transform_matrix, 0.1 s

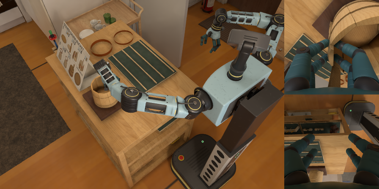R 412 -251 221, 0 21 -98, -100 0 0, 68, tips 19 -42 131, 19 42 131, -19 42 131, -19 -42 131. L 564 386 163, 4 -22 -98, 65 75 -14, 3, tips 19 9 130, 19 -11 131, -19 -11 131, -19 9 130. Base. Camera -281 713 1328, 48 -30 -82, -58 -81 -5
right matrix: 0.003 -1.000 0.003 0.412 -0.977 -0.002 0.213 -0.251 -0.213 -0.004 -0.977 0.221; gripper: 0.068; thumb: 0.019 -0.042 0.131; index: 0.019 0.042 0.131; middle: -0.019 0.042 0.131; ring: -0.019 -0.042 0.131
left matrix: -0.758 0.651 0.042 0.564 0.629 0.747 -0.216 0.386 -0.172 -0.138 -0.975 0.163; gripper: 0.003; thumb: 0.019 0.009 0.130; index: 0.019 -0.011 0.131; middle: -0.019 -0.011 0.131; ring: -0.019 0.009 0.130
base: 0.000 0.000 0.000

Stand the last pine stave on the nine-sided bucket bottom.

right matrix: 0.003 -1.000 0.003 0.412 -0.977 -0.002 0.213 -0.251 -0.213 -0.003 -0.977 0.221; gripper: 0.069; index: 0.019 0.043 0.131
left matrix: -0.759 0.650 0.041 0.564 0.629 0.747 -0.215 0.386 -0.171 -0.137 -0.976 0.158; gripper: 0.000; thumb: 0.019 -0.005 0.123; index: 0.019 0.013 0.117; middle: -0.019 0.012 0.118; ring: -0.019 -0.013 0.118
